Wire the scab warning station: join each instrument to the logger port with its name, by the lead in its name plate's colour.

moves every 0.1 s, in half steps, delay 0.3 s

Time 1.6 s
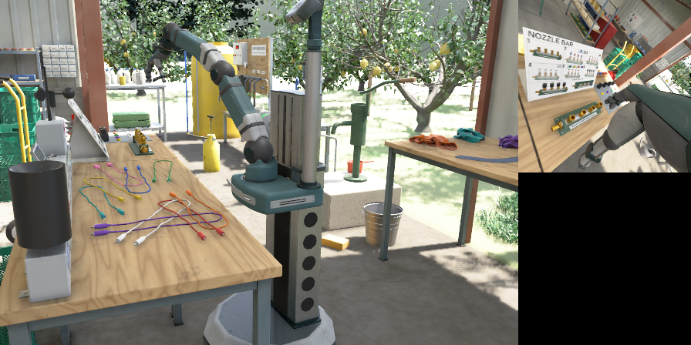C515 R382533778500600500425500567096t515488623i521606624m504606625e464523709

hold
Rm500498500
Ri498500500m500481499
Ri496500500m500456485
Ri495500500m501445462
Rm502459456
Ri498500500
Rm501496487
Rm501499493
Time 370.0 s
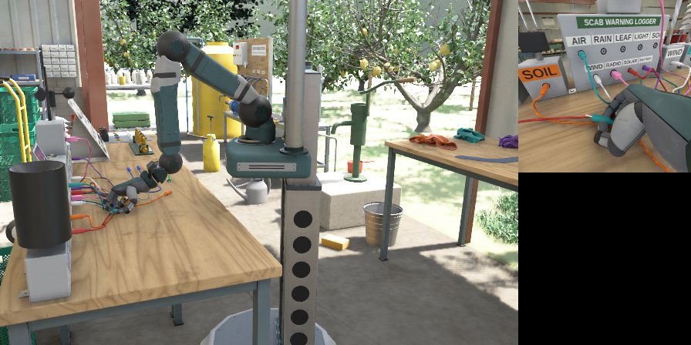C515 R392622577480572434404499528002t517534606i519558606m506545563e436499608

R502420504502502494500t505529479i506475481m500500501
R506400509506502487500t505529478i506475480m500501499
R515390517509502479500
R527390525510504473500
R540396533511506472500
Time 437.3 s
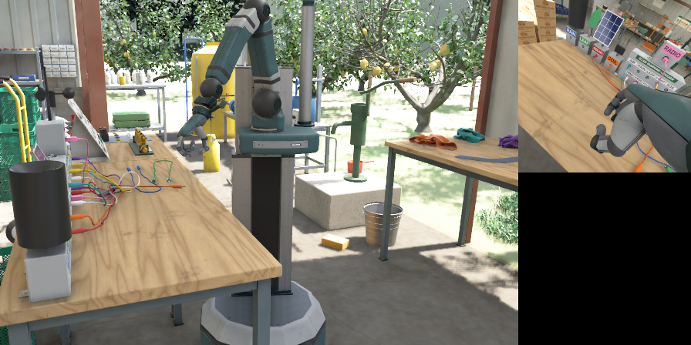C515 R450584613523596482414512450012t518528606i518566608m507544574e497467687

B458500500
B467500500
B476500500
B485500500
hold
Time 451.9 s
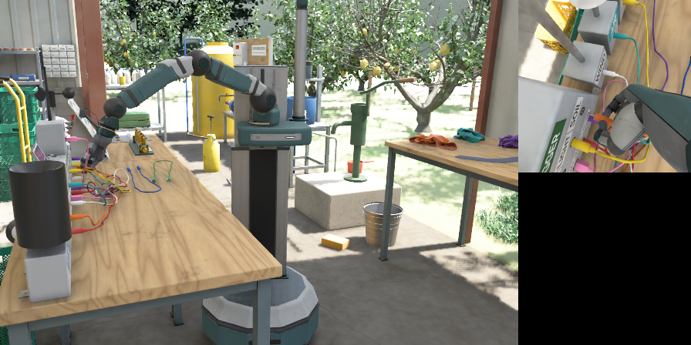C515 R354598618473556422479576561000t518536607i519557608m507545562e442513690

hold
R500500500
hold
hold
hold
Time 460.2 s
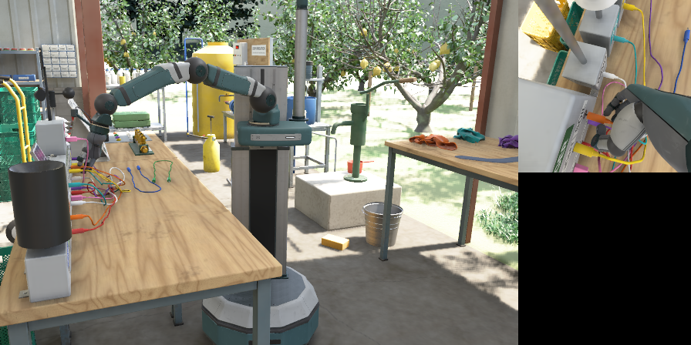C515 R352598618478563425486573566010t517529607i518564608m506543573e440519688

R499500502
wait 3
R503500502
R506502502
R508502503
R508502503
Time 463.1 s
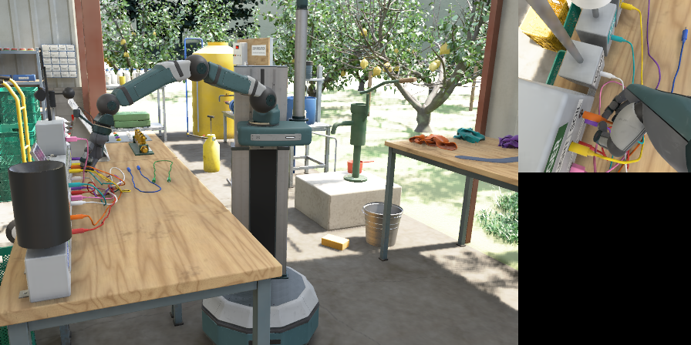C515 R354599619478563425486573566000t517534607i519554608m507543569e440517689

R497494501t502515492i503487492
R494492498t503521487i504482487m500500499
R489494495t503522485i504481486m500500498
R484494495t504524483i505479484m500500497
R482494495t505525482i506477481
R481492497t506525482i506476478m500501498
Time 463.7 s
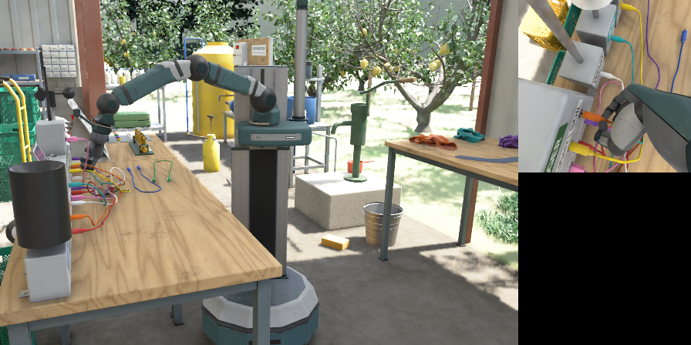C515 R354598619478563426486573567000t517536606i519552607m507544566e440517689

R476490496t507525480i507476478
Rt507525479i507475477
R476490496
R478488497t508526478i507474475
Rt509526477i507474474
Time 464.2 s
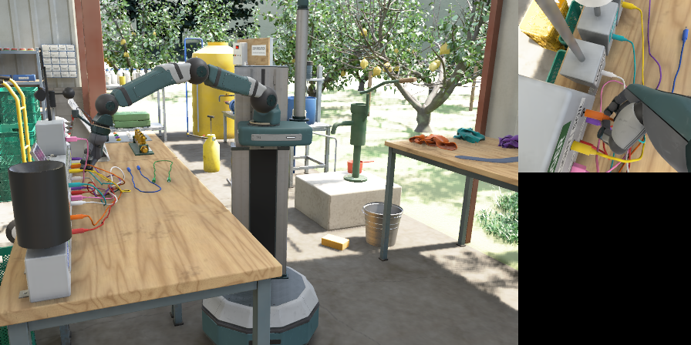C515 R353599618478564426486573567000t515542604i519550607m507545563e440520688

R487482498t511526477i507476475
Rt511523480i506479479
hold
Ri506479477
R490478501
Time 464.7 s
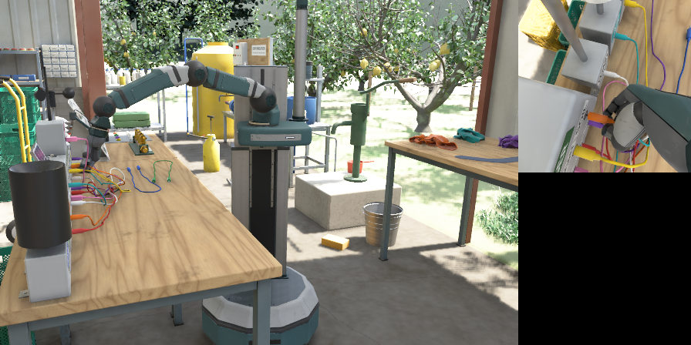C515 R352601617478564426486573567000t512550603i520545605m507545561e439522688

hold
R497486501t510512487i504485484m500499503
R504494501500498500500t505496498i500502496m500500505
R504496501t504481504i498517502m500498511
Rt502479503i497519502m499499508
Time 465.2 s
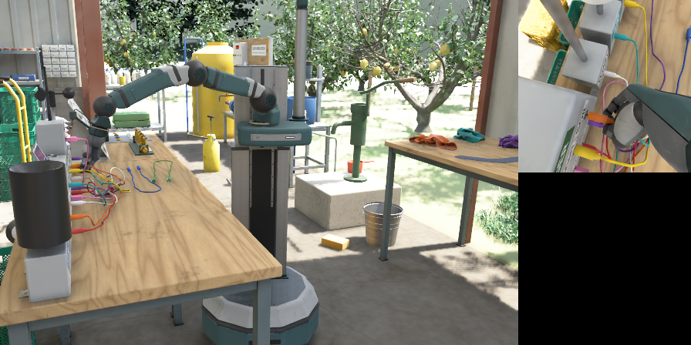C515 R352600617478563426486573567000t511552603i520545606m507545562e439522688

Rt506482504m499500507
R499498502t506489502m499500505
R502500501t505496500m500501506
R505496503t502499500m500501506
R506492506m500502506
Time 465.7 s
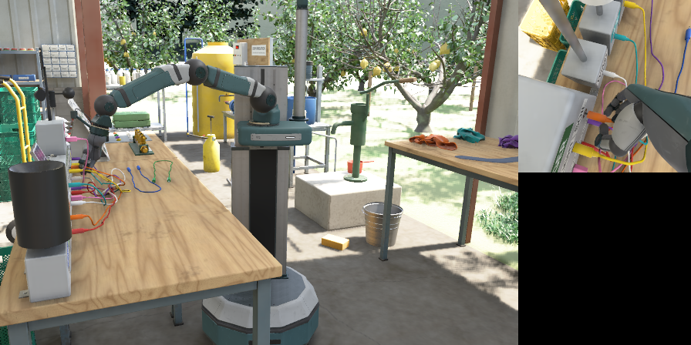C515 R352600618478563426486573567008t515531606i518564608m506543571e439521688

R506492506
hold
R501498503
Rm500500499
Rm500500498
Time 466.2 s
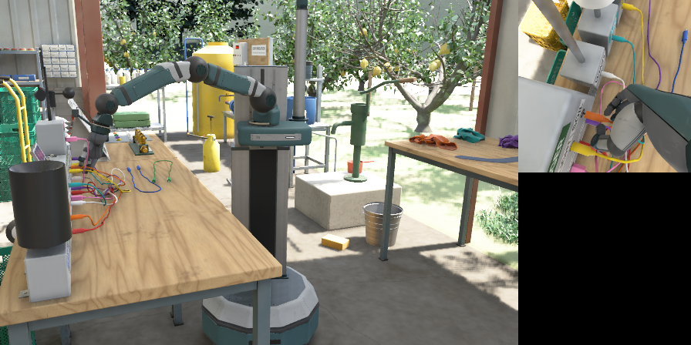C515 R353598619479563426486573567011t518528607i517565608m506544578e440518688

R499498502500502500500
Rm500500498
R500500500m500499498
hold
hold
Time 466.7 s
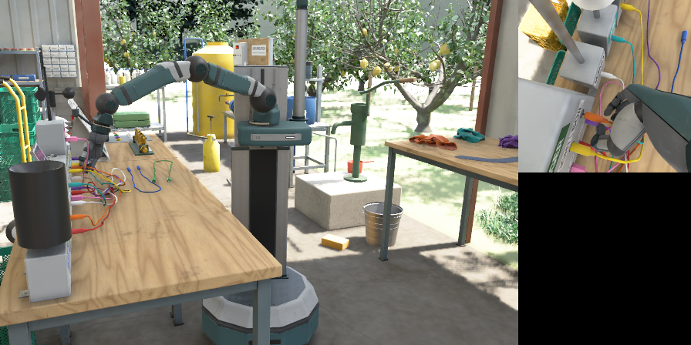C515 R353598619478563426486573567011t518528607i517565608m506545576e440518689

hold
R497500498
R493500496
R490500493
R490500493
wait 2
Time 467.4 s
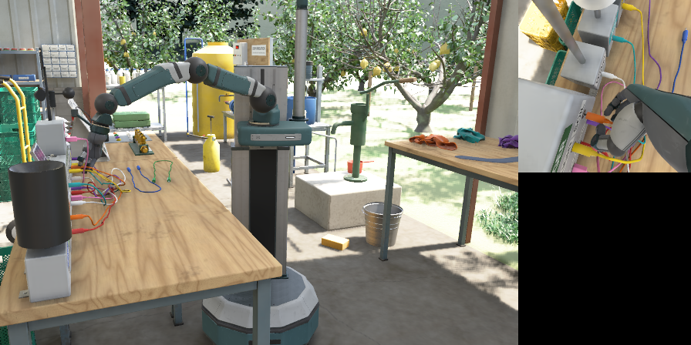C515 R352598618478563426486573567011t518528607i517565608m506544575e440519688

hold
Rt500505500i501495500
hold
Ri501495500
Rt500502500i500495500
Rt500497499i500495500
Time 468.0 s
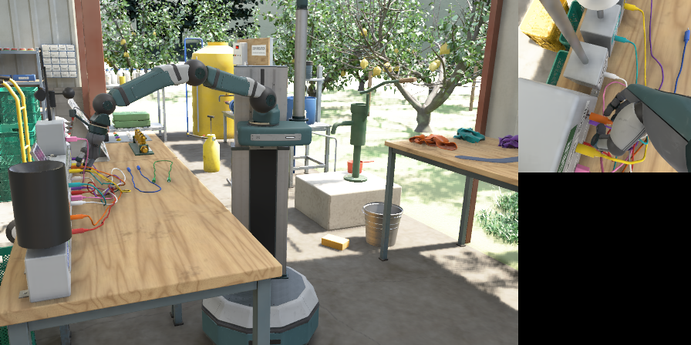C515 R351598618478563426486573567008t518531607i518563608m506544574e439521688

Ri501495500
Rt500500499i500499499m500500499
Rt500504499i500498498m500500497
Rt500506498i500497497
Rm500500497
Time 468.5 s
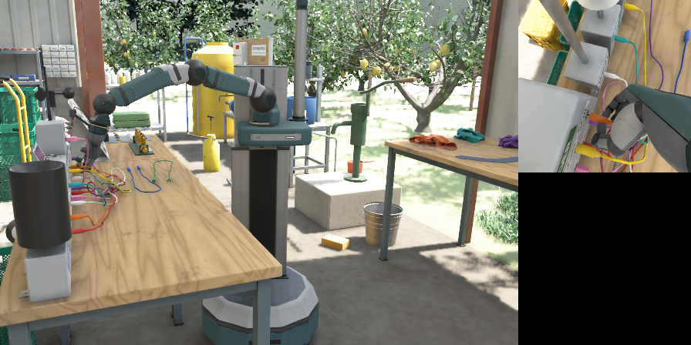C515 R351598618478563426486573567005t518530606i519556608m506543574e439521688

Rt500505498i501495498m500500497
Rm500500497
Rm500500497
Rm500500497
hold
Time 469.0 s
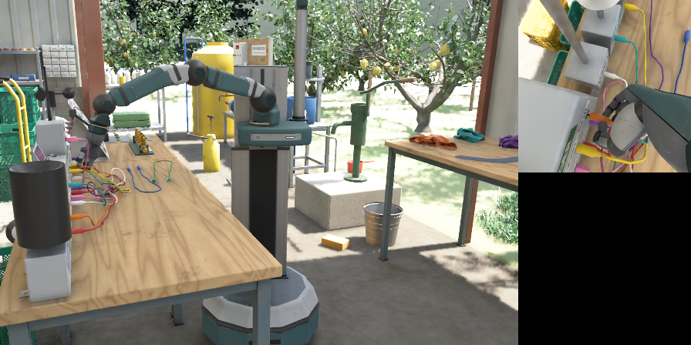C515 R351598618478563426486573567001t518534606i519557607m506544570e439521688

Rm500500497
hold
R500498500t501511494i502488493m500501498
R498496499t503521487i505480485m500501500
R496494499t504528480i505474478m500501500
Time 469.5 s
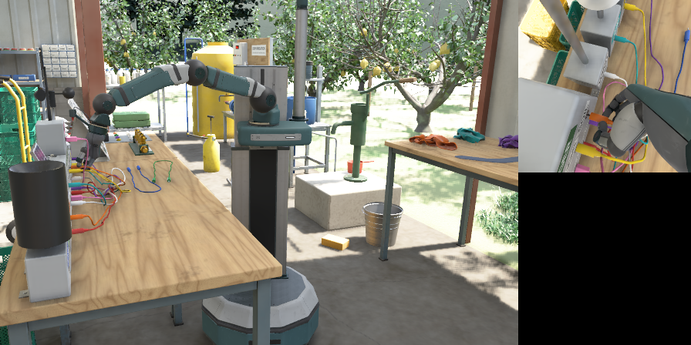C515 R351598618478563426486573567001t518534606i519557608m506544566e439521688

R492494497m500500499
R491496496t505528479i506474478
R489496495
R484494495
R483494494
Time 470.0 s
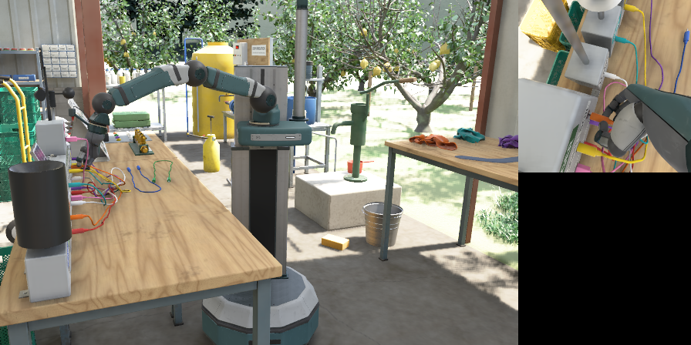C515 R351598617478564426487573567000t516535605i519556607m506545564e439522688

R484494492
R487494491
R485492493
R484492495499500502500
R483494496
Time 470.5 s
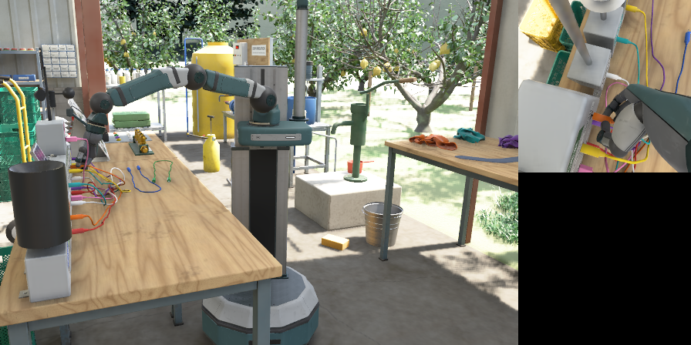C515 R350598617478564426487573567000t514537604i519557607m506544564e438525687

R483496496
R484496495
hold
R490494493
hold
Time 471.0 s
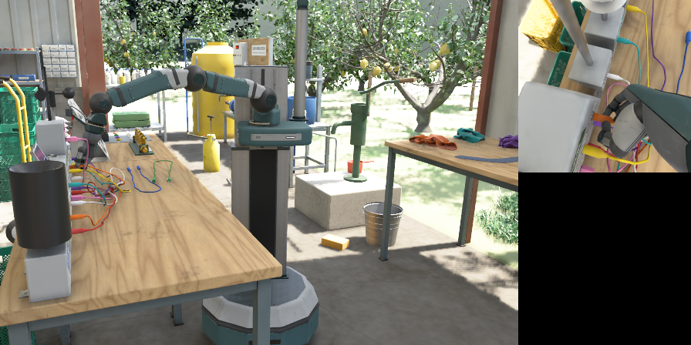C515 R349598617478564426487573567000t513538604i518557607m506544564e437527687

hold
R495496497t504514492i503484491
R500500500t500499500i500499500
Rt500498500i500501500
R499500497501498498500t500496500i499503500
R501500498t501493500i499506499m500499503
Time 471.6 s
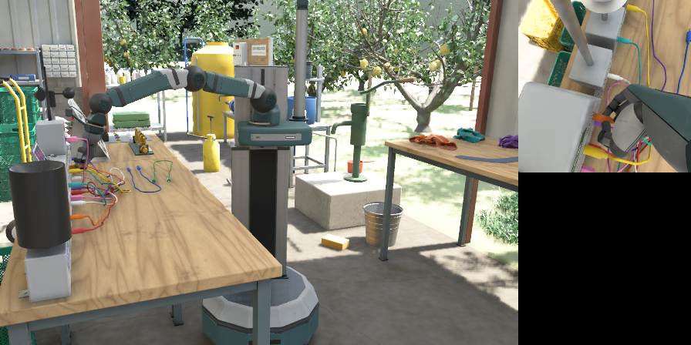C515 R349598617477563426487573567000t513537604i519558608m506544564e437527687

R502496504t504492501i499506499m500500506
R507482519500502500500t504496502m500500506
R514468533i500501500m500500506
R540458545500502500500t502501501m500500505
R566458552500500500500
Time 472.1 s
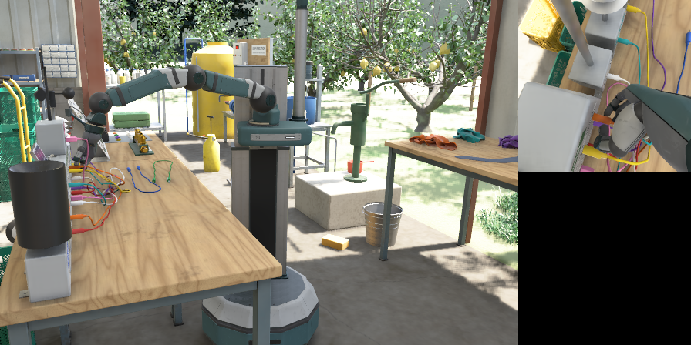C515 R349597617478564426487573567011t515529605i518565607m506544568e438526687

R583462559501494503500
R585470567502488504500t500498500i500501500m500500501
R568480582506478509500
R550486595508472513500
R541490603512468515500
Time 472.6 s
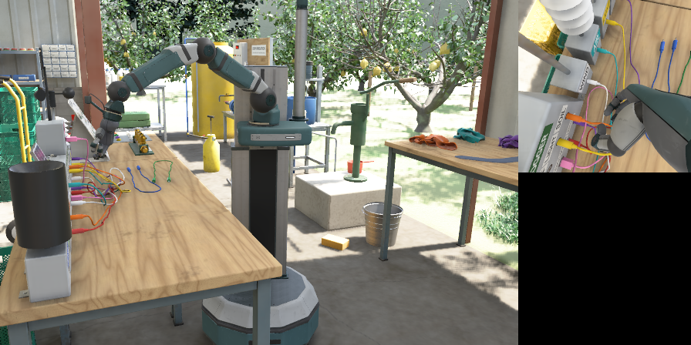C515 R363588630478563426485573567010t517529606i518565607m506544573e447501695

R537492601513466516500
R532496597513466516500
R524496592515468517500
R512496589515468517500
R499496583517470518500
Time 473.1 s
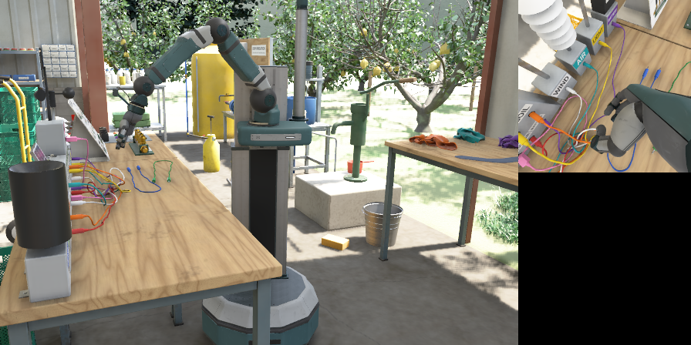C515 R376584654489567427459564565013t517527606i518566607m506544574e459483709

R486498577517470518500
R476498573519470519500
R474498574520470518500
R476496573521472516500
R482496572522472517500
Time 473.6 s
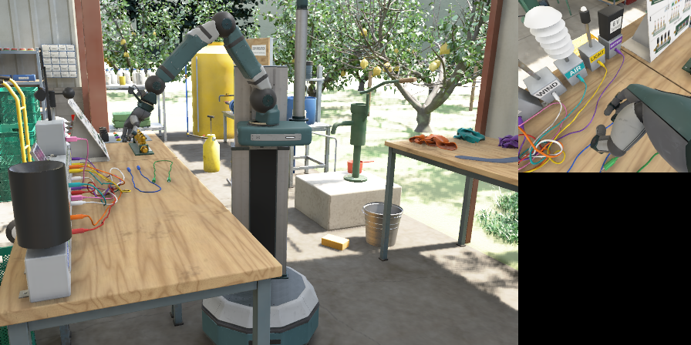C515 R377584675496575435433547558013t517527606i518566607m506544574e464476719

R485498571522472517500
R489500572523472515500
R493500569523474515500
R498500565522476514500
R505500558520480510500
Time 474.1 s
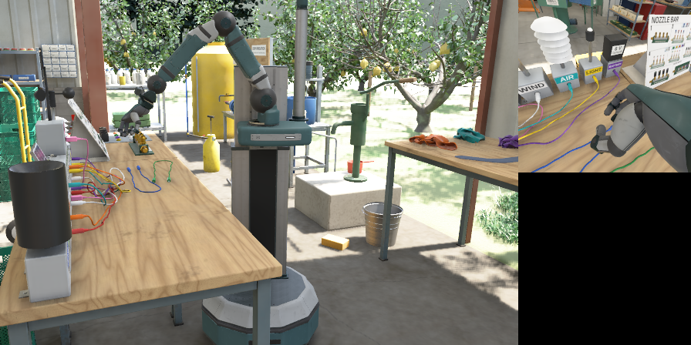C515 R372584693499586449414525545013t517527606i518566607m506544574e464475725

R505498537513488506500
hold
hold
hold
B502500501
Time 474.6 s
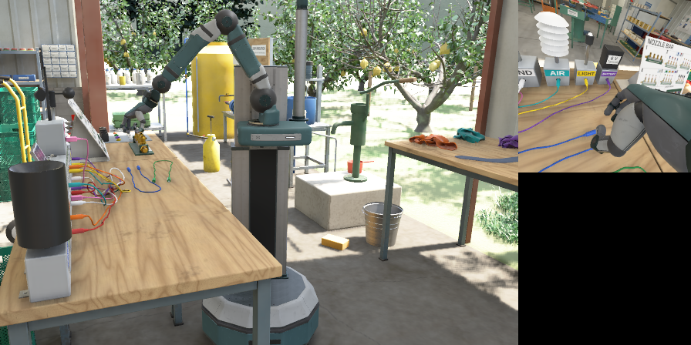C515 R372584706498593463406511533013t517527606i518566607m506544574e466474730

B507500503
B515500506
B524500509
B532500511
B539500514
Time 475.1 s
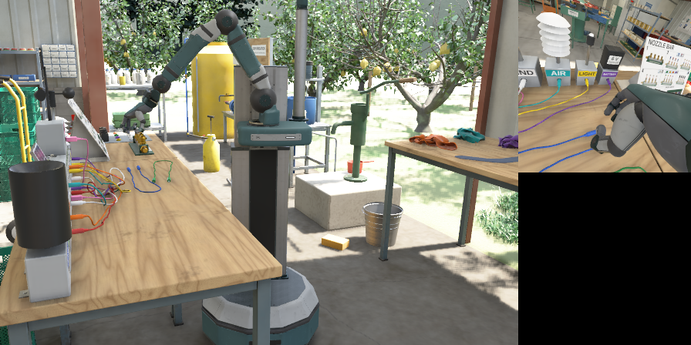C515 R372584705498593463406511532013t517527606i518566607m506544574e466474729

B546501516
B553501519
B559501520
B564501521
B568502524
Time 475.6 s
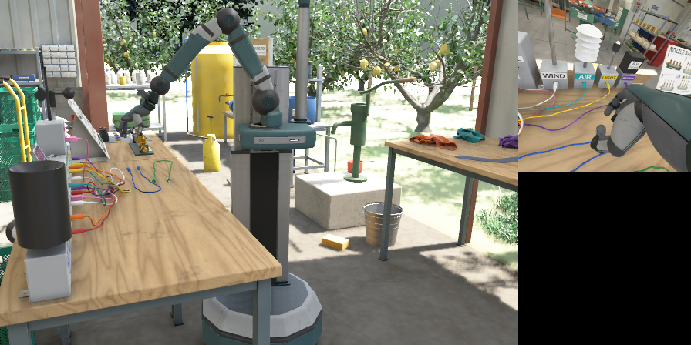C515 R377584680500593463405511528013t517527606i518566607m506544574e469474710

R501500498 B571502525
B574502525
B575502524
B576502525
B576502525
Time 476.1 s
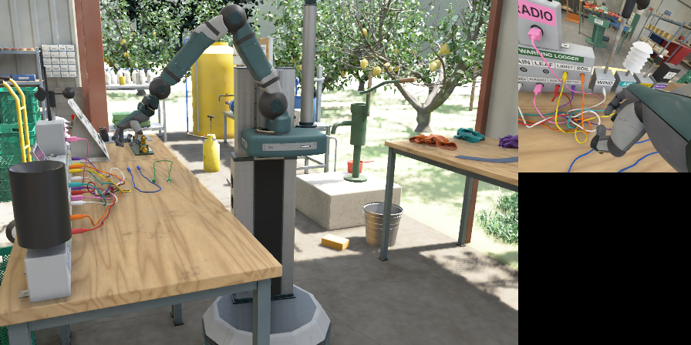C515 R388584636503593463403511520013t517527606i518566607m506544574e476474675

B575502525
B573502525
B570502523
B566501521
B560501520
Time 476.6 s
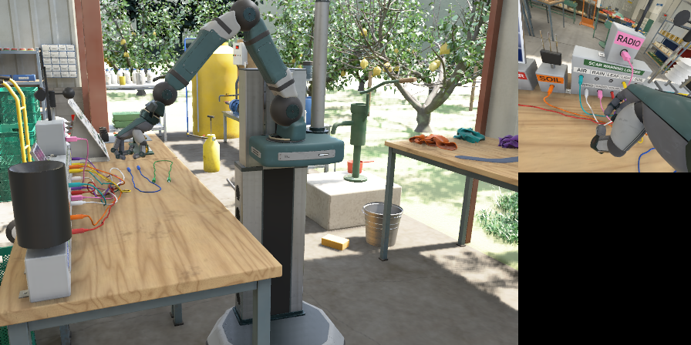C515 R404584587506593464401511511013t517527606i518566607m506544574e489474635

B555501519
B549501518
R499500502 B543501514
B535501511
B527500508
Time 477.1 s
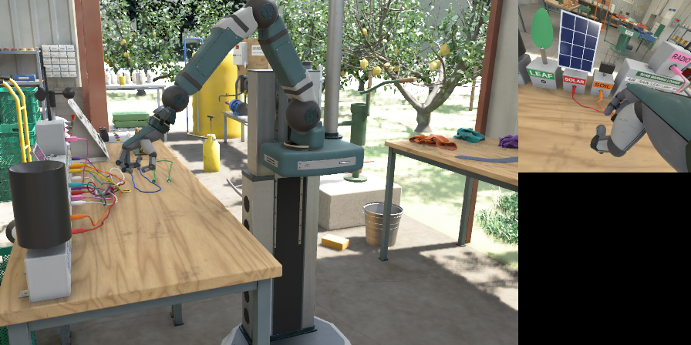C515 R420584549509593465401511504013t517527606i518566607m506544574e502474602

B519500505
B511500504
B504500501
B500500494
B499500484
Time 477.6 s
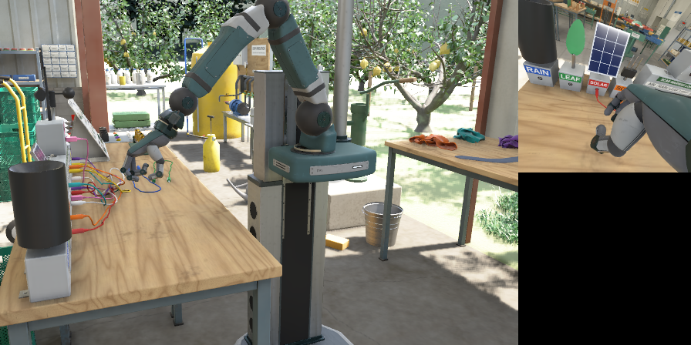C515 R429584532510593465401511501013t517527606i518566607m506544574e510474585

B500500473
R500500500 B500500462
B500500453
B500500444
R499500502 B500500438
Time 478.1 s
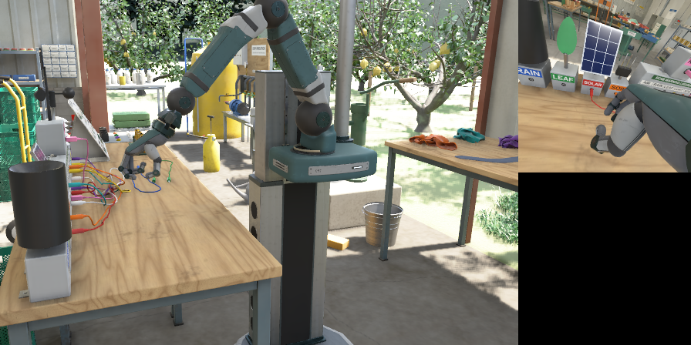C515 R425584538508593464401511506013t517527606i518566607m506544574e509474586

B500500431
B500500425
R501500503 B500500419
B500500416
B500500415
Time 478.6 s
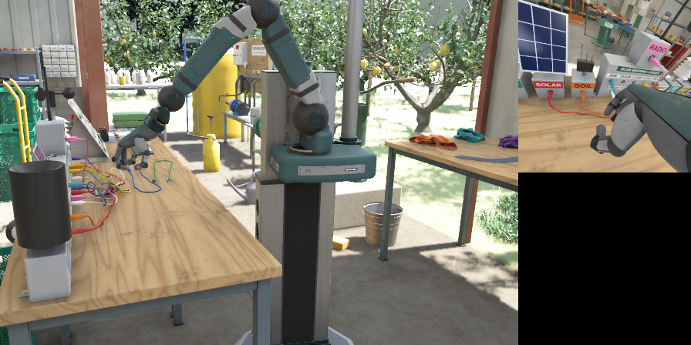C515 R411584564500593464404511527013t517527606i518566607m506544574e503474592

B500500413
B500500414
B500500416
B500500419
B500500422
